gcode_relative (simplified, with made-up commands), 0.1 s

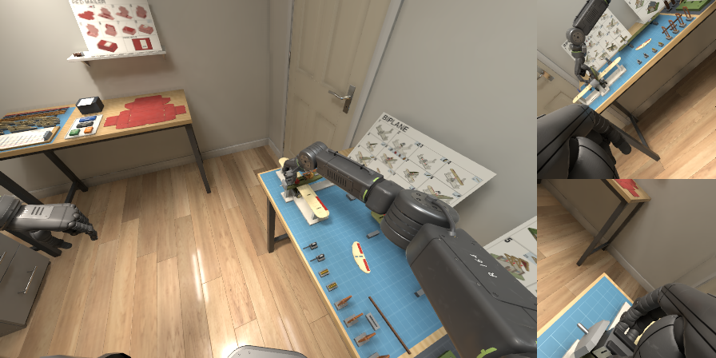R 678 -20 914, 0 -1 -100, 86 52 0, 18, tips 13 24 105, 20 55 105, 5 55 105, -9 36 47, -18 35 43. L 301 449 1043, 0 0 -100, -50 87 0, 22, tips 12 -15 104, 13 -64 105, 5 -37 62, -8 -34 55, -18 -33 50. Base. Head 6 45. Camera 134 10 1446, 71 7 -70, 10 -99 0

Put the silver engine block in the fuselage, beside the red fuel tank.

T1 G91 G1 X0.1 Y0.4 Z-1.5 A0.0 B0.0 C0.0 S3.0
T2 G91 G1 X0.0 Y0.0 Z0.0 A0.0 B0.0 C0.0 S22.8
